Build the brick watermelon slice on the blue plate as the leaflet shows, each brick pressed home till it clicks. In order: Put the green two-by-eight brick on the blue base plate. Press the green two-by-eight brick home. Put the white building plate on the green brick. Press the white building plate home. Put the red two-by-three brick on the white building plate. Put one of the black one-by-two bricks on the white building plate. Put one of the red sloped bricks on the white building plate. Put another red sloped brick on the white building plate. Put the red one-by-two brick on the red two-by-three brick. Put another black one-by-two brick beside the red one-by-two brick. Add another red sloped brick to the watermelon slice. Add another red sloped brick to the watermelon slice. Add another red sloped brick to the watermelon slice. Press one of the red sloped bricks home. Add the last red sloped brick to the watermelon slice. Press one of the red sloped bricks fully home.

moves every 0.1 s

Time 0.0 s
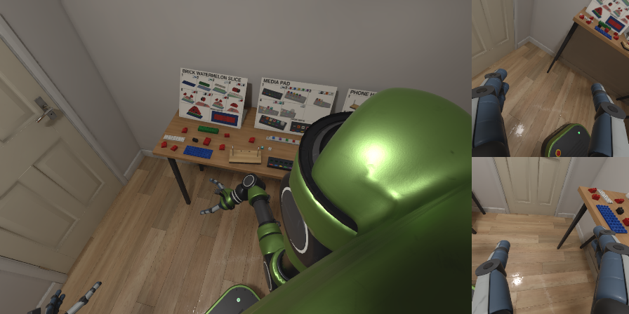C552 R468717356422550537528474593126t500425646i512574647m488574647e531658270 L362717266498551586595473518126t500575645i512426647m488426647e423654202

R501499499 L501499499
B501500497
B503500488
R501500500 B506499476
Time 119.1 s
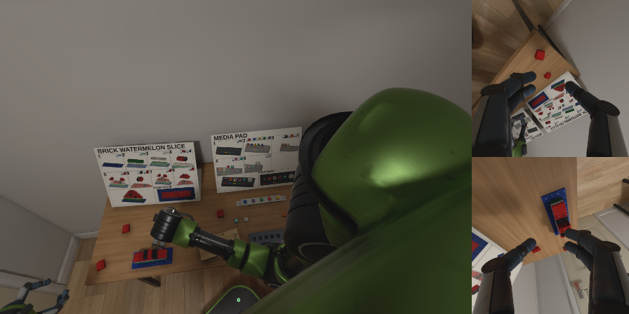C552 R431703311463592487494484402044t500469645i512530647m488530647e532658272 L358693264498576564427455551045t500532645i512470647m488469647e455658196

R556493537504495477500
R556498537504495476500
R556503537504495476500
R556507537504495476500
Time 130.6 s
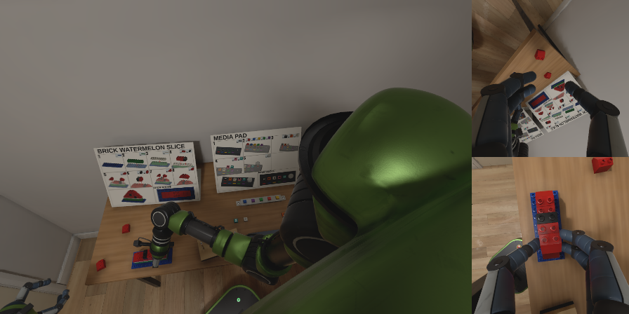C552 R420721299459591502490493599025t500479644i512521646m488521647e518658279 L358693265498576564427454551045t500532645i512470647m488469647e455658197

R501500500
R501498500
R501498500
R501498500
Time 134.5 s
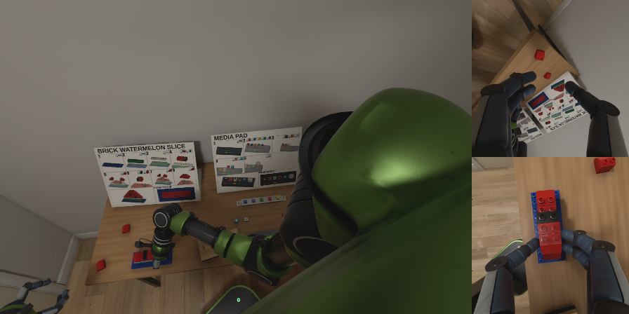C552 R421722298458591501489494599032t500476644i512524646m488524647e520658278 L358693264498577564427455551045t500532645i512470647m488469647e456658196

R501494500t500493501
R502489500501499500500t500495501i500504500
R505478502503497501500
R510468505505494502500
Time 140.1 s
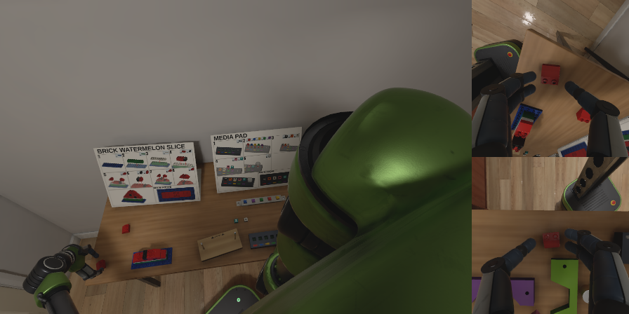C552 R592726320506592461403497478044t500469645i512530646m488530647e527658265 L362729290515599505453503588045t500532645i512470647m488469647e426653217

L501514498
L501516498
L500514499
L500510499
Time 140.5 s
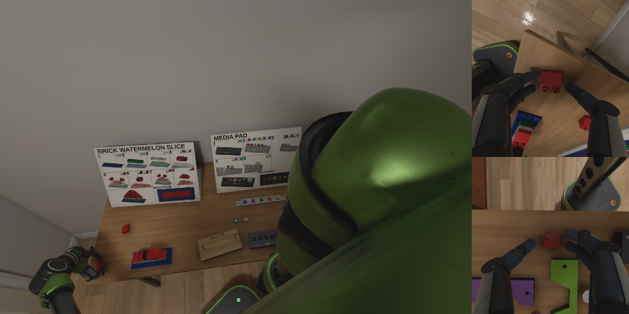C552 R592726320506592461403497478044t500469645i512530646m488530647e527658266 L362734290515599505453503588045t500532645i512470647m488469647e425653218

L500506499
hold
hold
hold
hold
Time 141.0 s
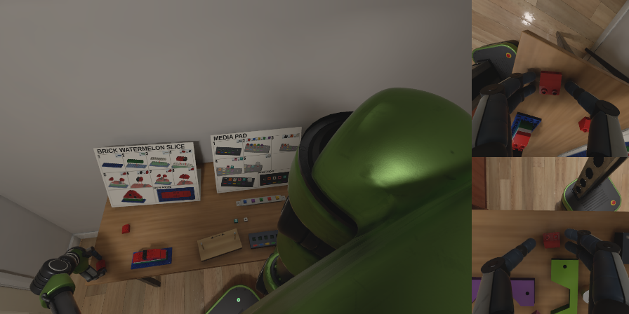C552 R592726320506592461403497478044t500469645i512530646m488530647e526658266 L362734290515599505453503588045t500531645i512470646m488469647e425653218

Lt500495500i500505500m500506499
hold
L501502499
Lt500495500i500505500m500504500
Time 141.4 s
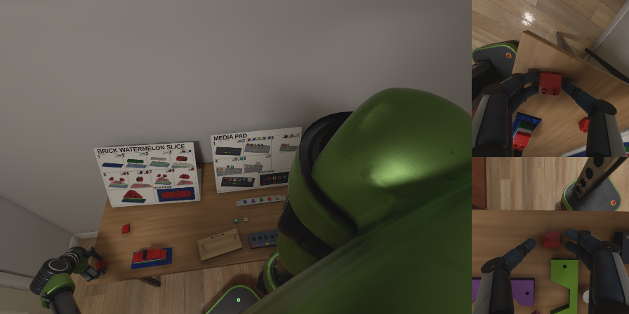C552 R592726320506592461403497478044t500469645i512530646m488530647e527658266 L362734290515599505453503588037t500527645i512471646m488475646e425653218

Lm500504500
Lt500496500i500505500m500504500
Lt500496500m500504500
Lt500496500i500505500m500504500
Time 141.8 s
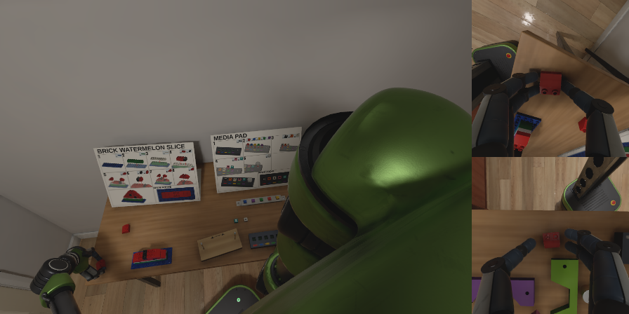C552 R592726320506592461403497478044t500469645i512530646m488530647e527658266 L362734290515599505453503588031t500524645i512474646m488478646e424653219

Lt500501500i500505500m500499500
Li500505500
Li500505500
hold
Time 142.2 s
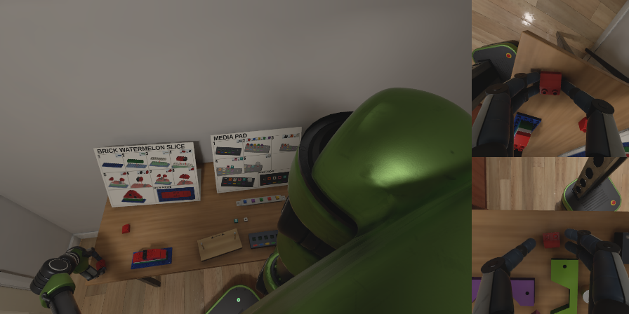C552 R592726320506592461403497478044t500469645i512530646m488530647e527658266 L362734290515599505453503588031t500524645i512476646m488477646e425653219

Li500505500
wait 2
Li500505500
Lt500495499i500504499m500503499
Lt500487496i500510497m500510497
Lt500479492i500517495m500516495
Lt500480491i500518494m500517494
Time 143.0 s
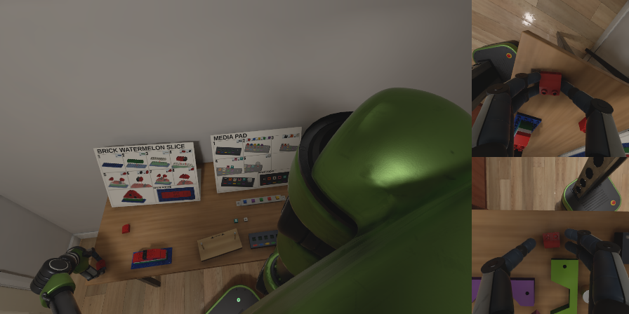C552 R592726320506592461403497478044t500469645i512530646m488530647e527658266 L362734290515599505453503588027t500521644i512477646m488478646e424653219

Lt500481492i500518494
hold
Lt500482493i500519494m500517494
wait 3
L501500499
L501496499500501500500
L503488499500502500500
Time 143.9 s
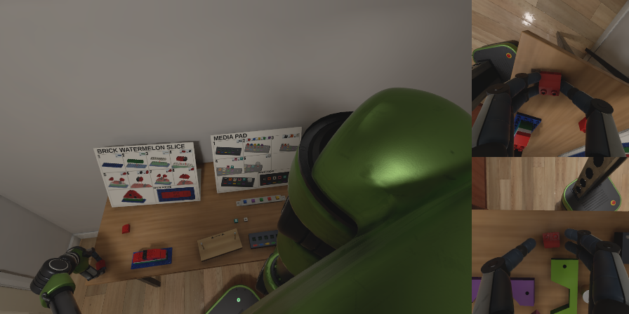C552 R592726320506592461403497478044t500469645i512530646m488530647e527658266 L362734290515599505453503588026t500521644i512478646m488478646e425653218

L505476500500503500500t500484494i500516495m500516495
L513464501501504500500t500488496i500513496m500512496
L524456502501507500500
L538457504500510500500t500487496i500514496m500513496
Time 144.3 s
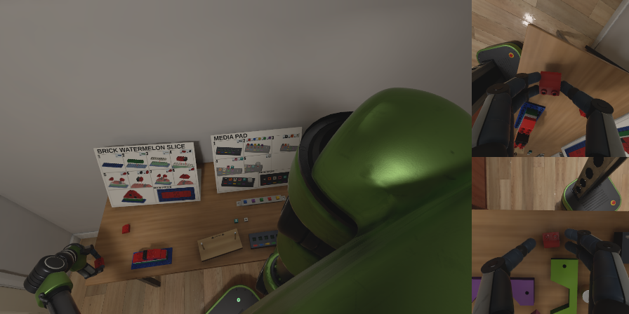C552 R592726320506592461403497478044t500469645i512530646m488530647e527658265 L366725290515599504457502590026t500521644i512478646m488478646e429654215

L551462507500513499500t500484494i500516495m500515495
R501500499 L560473508500515499500t500482494i500517495m500516495
L565484509500515499500t500481492i500518494m500517494
L562495508500515499500
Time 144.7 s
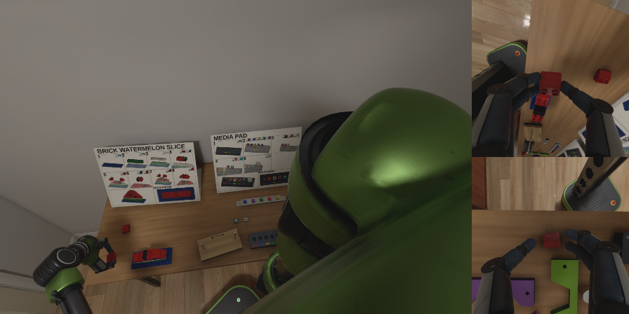C552 R592726320506592461403497478044t500469645i512530646m488530647e527658266 L384714293516599502472502596026t500521644i512478646m488479646e438657211

L556504507500513499500
L545511505500511499500
L533514504500508499500t500484494i500515495m500515495
L522514502500505499500t500488496i500512496m500512496
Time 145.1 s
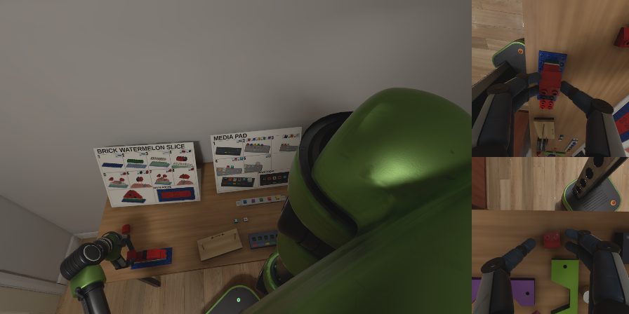C552 R592726320506592461403497478044t500469645i512530646m488530647e527658266 L400717295516599499485503599026t500521644i512478646m488479646e442658207

L512511501500503500500
L506506500
hold
hold
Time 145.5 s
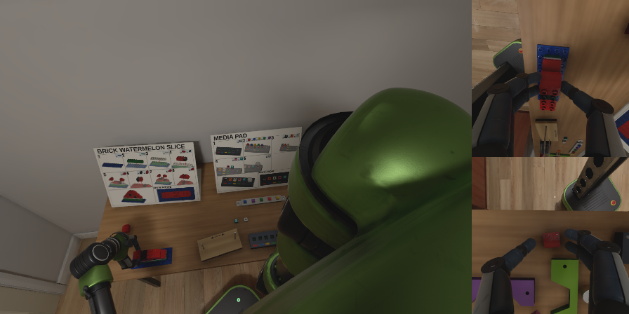C552 R592726320506592461403497478044t500469645i512530646m488530647e527658266 L403720296516599499488503599026t500522644i512478646m488479646e443658207

L500500499
L500500499
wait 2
L503500499499502500500
L505500499498503500500
L505501500
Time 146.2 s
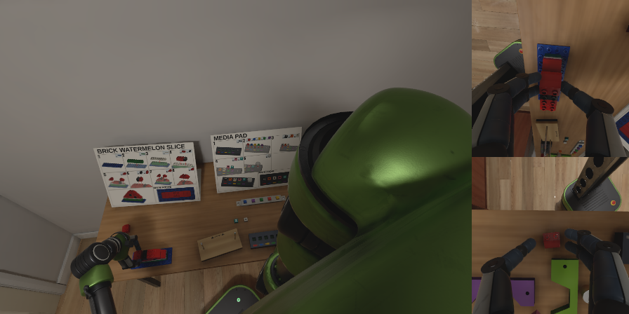C552 R592726320506592461403497478044t500469645i512530646m488530647e527658266 L404720296516599498489504599026t500522644i512478646m488479646e443658207

L503501500
L501501499
L500501499
L500502499
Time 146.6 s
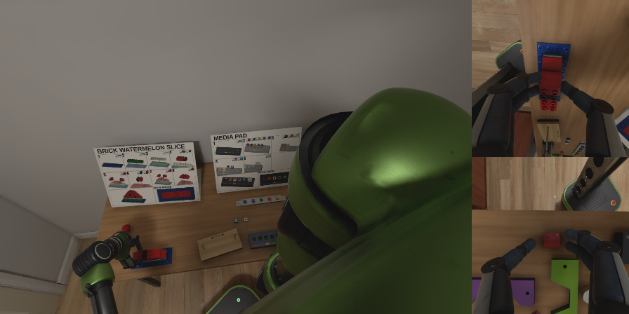C552 R592726320506592461403497478044t500469645i512530646m488530647e527658266 L404720296516599497490505599026t500522644i512478646m488479646e443658207

L501503499
L501505499
L501508499
L501510498t500485496i500514496m500513496
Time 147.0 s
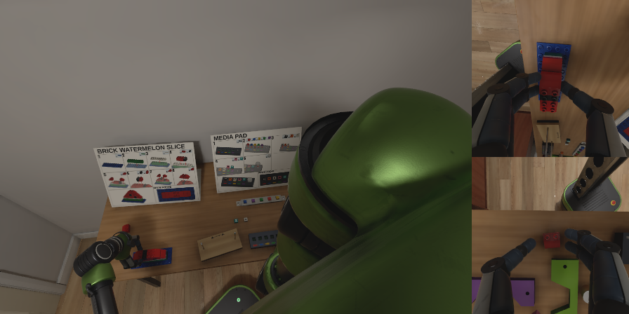C552 R592726320506592461403497478044t500469645i512530646m488530647e526658266 L404721296516599497490505599026t500522644i512478646m488479646e443658208

L501512498t500483494i500516495m500515495
L501510498t500481493i500517494m500517494
hold
Lt500481493i500517495m500516496
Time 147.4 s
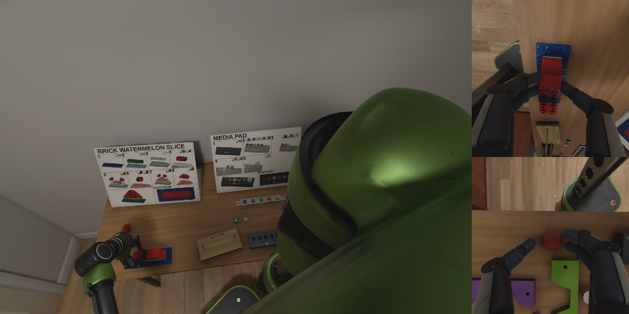C552 R592726320506592461403497478044t500469645i512530646m488530647e526658266 L404722297516599497490504599025t500521644i512478646m488478646e442658208

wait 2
L501504498t500490497i500509498m500509498
L500500499t500501500i500501500m500501500
L500500499t500502500i500499500m500499500
L500500499t500503500i500498499m500498499
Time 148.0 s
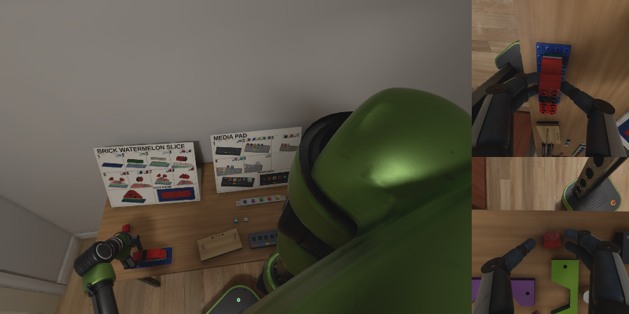C552 R592726320506592461403497478044t500469645i512530646m488530647e527658266 L404722296516599497490505599029t500523644i512476646m488477646e443658208

Lt500503500i500497499m500497499
Lt500505501i500495500m500495500
L501496498t500506501i500495501m500495501
L500492498t500505501m500496501
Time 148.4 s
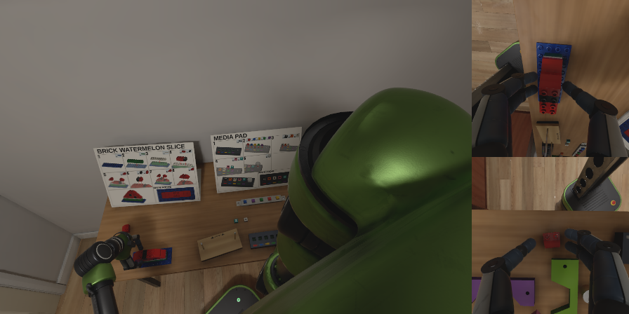C552 R592726320506592461403497478044t500469645i512530646m488530647e527658266 L404722296516599497490505599039t500528645i512472646m488472646e443658208

L497483499499501502500m500497501
L493475501499501504500
L483472509498502507500t500501501i500499500
L473477517498503510500
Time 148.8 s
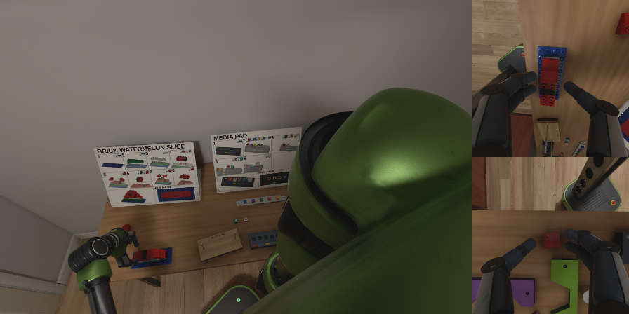C552 R592726320506592461403497478044t500469645i512530646m488530647e527658266 L401715298511599495491506599043t500531645i512471646m488470647e442658209

L465489529497504514500
L462502538497505516500
L462512545496505517500
L464518547497506518500
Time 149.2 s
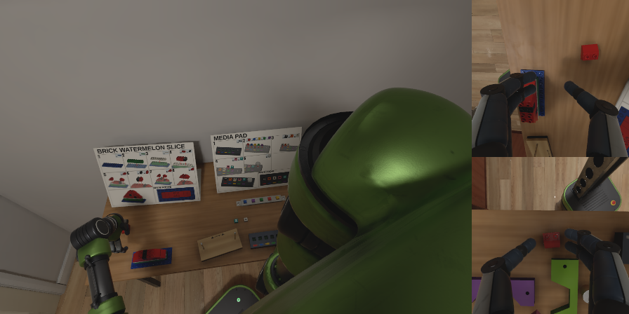C552 R592726320506592461403497478044t500469645i512530646m488530647e527658266 L388715310493599491496509599044t500531646i512470646m488470647e436655221

L467521545497506518500
L471521541498505517500
L476520534498505515500
L480518527499504513500
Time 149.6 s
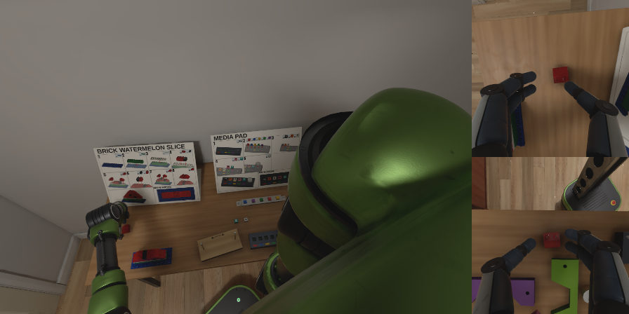C552 R592726320506592461403497478044t500469645i512530646m488530647e527658265 L378722324475596488500512599044t500531646i512470646m488470647e430648235

L487514518499503509500
L493510509500502506500
L497505503
hold
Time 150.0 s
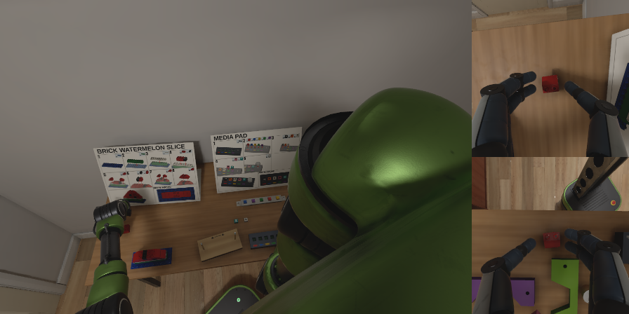C552 R592726319506592461403497478044t500469645i512530646m488530647e527658265 L375726327468594488501513599044t500531646i512470646m488470647e428644242

L500500499
hold
hold
L500501498
L501503498
